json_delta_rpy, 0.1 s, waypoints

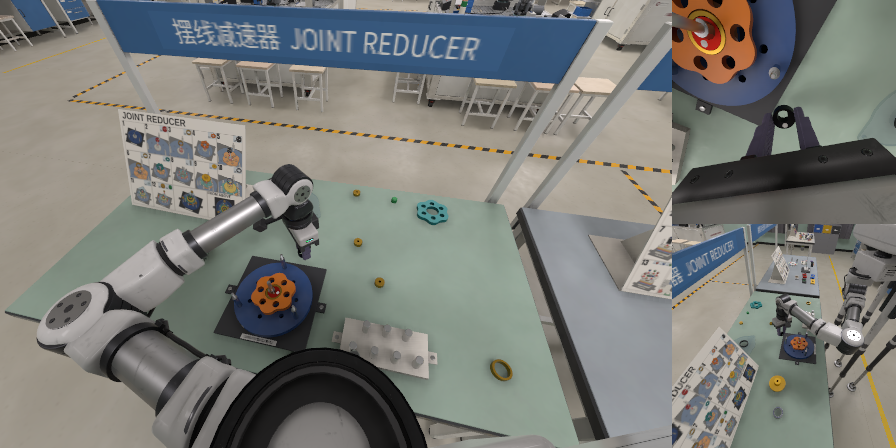R 652 15 864, 1 0 -100, 93 38 1, 29. Base. Head -9 49. Camera 247 -12 1419, 65 -10 -75, -15 -99 0

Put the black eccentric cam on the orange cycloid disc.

{"arm": {"position": {"x": -26.4, "y": 10.7, "z": 21.3}, "rotation": {"roll": 0.1, "pitch": 0.2, "yaw": 31.2}, "grip": 0.00}, "base": {"forward": -0.1, "left": -0.1, "turn_left": 0.0}, "head": {"pan": -0.7, "tilt": 0.1}}
